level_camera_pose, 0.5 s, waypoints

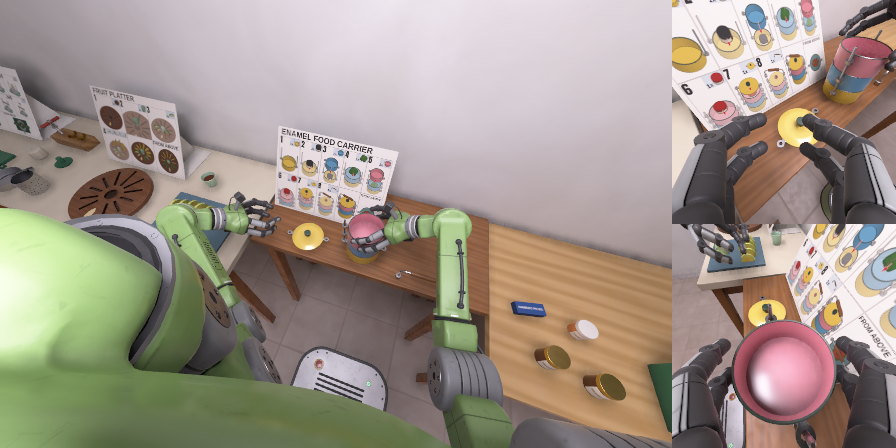R 98 634 398, -67 64 38, 49 0 87, 117, tips 19 -67 147, 18 66 146, -18 67 146, -18 -66 146. L -206 633 439, 70 57 43, 52 0 -85, 39, tips 19 27 147, 18 -27 147, -18 -27 147, -18 27 147. Base. Camera 781, 0 84 55, 100 0 0
R524659350433564538549500587117t500500500i500500500m500500500r500500500 L448658360570557543552500415039t500500500i500500500m500500500r500500500 B500500500

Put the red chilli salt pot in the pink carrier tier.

R524646350433564537549500587117m500499500
